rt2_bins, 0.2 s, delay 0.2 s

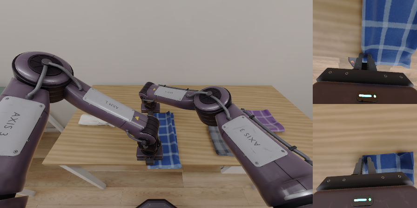R 649 34 837, 34 0 -94, 0 -100 0, 14. L 345 27 834, 0 0 -100, 1 -100 0, 14. Base. Head 0 45. Camera 137 0 1445, 70 0 -71, 0 -100 0

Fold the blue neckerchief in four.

0 128 128 128 127 128 128 229 128 128 128 129 128 128 229 128 128 128 128 128
